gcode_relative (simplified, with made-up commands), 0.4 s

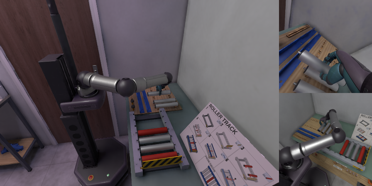R 598 87 126, 0 5 -100, 1 100 5, 31, tips 15 24 124, 23 70 125, 6 70 125, -10 43 56, -22 42 51. Base. Camera 325 -833 745, 9 83 -55, 99 -13 -3

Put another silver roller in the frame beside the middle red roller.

G91 G1 X-37.9 Y-82.0 Z-0.3 A0.0 B0.0 C0.0 S16.4
